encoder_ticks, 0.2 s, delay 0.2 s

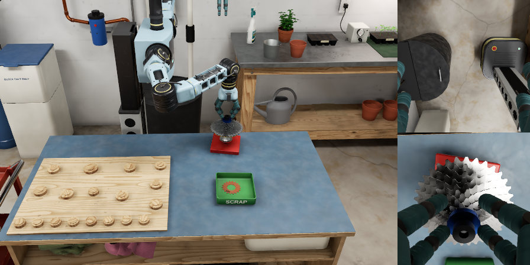R joints 50 82 -43 122 89 -99 37, 384 -339 167, 0 0 -100, 100 3 0, 29, tips 19 -23 131, 19 22 131, -19 23 131, -19 -23 131. L joints 5 134 7 92 134 -98 96, 383 422 397, 0 0 -100, 0 -100 0, 112, tips 19 66 131, 19 -66 131, -19 -66 131, -19 66 131. Torso joints 754. Base. Camera 277 -1733 1031, -1 82 -57, 100 1 0
2619,2976,1557,3441,3064,923,2466,29,19,-23,131,19,22,131,-19,23,131,-19,-23,131,2102,3568,2124,3091,3577,928,3140,112,19,66,131,19,-66,131,-19,-66,131,-19,66,131,754,0,0,2048

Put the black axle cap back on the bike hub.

2632,2972,1567,3438,3075,903,2468,29,19,-23,131,19,22,131,-19,23,131,-19,-23,131,2102,3567,2124,3091,3577,929,3140,112,19,66,131,19,-66,131,-19,-66,131,-19,66,131,754,0,0,2048
